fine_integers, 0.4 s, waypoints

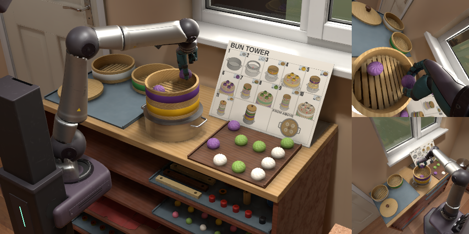R 532 -133 223, 6 -6 -100, 71 70 0, 36, tips 16 21 124, 24 72 125, 6 72 125, -10 42 59, -21 40 53. Base. Camera -808 -1115 1045, 68 52 -52, 59 -81 -5
53203,-13263,22260,11834,28211,-544,3633,1603,2076,12445,2353,7178,12535,645,7240,12530,-956,4162,5857,-2123,4046,5350,0,0,0

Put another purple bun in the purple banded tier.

53247,-12984,17460,11833,28217,-543,2142,1643,2638,12352,2371,6907,12446,645,7080,12425,-978,4101,5912,-2085,4045,5350,1,-11,0
